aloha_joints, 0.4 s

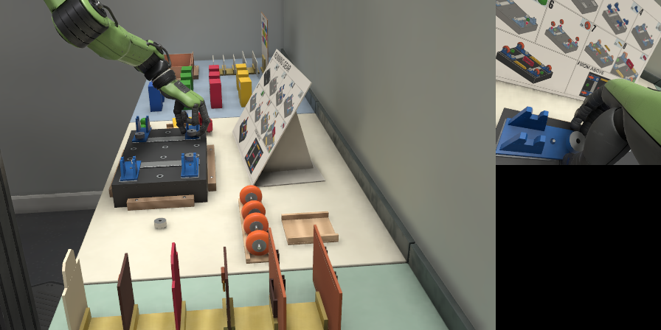R joints -28 41 98 -74 106, 247 -488 82, 0 1 -100, 4 -100 -1, 32, tips 15 23 124, 23 71 125, 7 70 125, -10 40 66. Torso joints 886. Base. Camera -987 -1122 566, 86 33 -39, 35 -94 -3
[-0.493, 0.708, 1.702, -1.289, 1.852, 0.34, 0.015, 0.023, 0.124, 0.023, 0.071, 0.125, 0.007, 0.070, 0.125, -0.010, 0.040, 0.066, 0.886, 0.000, 0.000, 0.000]

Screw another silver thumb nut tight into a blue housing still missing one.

[-0.670, 0.830, 1.719, -0.867, 1.594, 0.33, 0.015, 0.023, 0.124, 0.023, 0.071, 0.125, 0.007, 0.070, 0.125, -0.010, 0.040, 0.066, 0.886, 0.000, 0.000, 0.000]
